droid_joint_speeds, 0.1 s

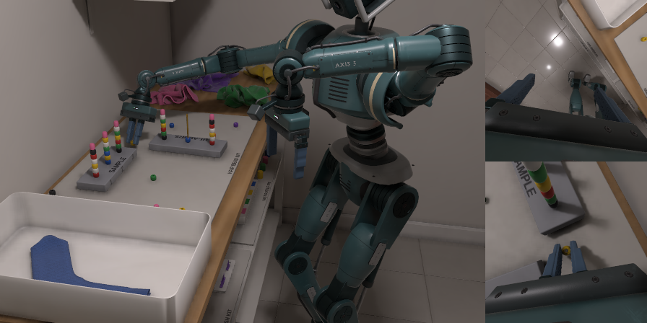R joints 60 55 -61 57 -83 62 -51, 596 -429 42, 38 34 -86, 67 -74 1, 17. L joints -29 131 33 103 124 -80 32, 428 311 277, 0 0 -100, 0 -100 0, 110. Torso joints 435. Base. Camera 942 1213 805, -37 -81 -46, -91 41 1

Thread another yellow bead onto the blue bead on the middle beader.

[0.18, 0.40, 0.08, 0.49, 0.07, 0.37, 0.10, 0.94, 0.00, 0.00, 0.00, 0.00, 0.00, 0.00, 0.00, 0.00, 0.000, 0.000, 0.000, 0.00]
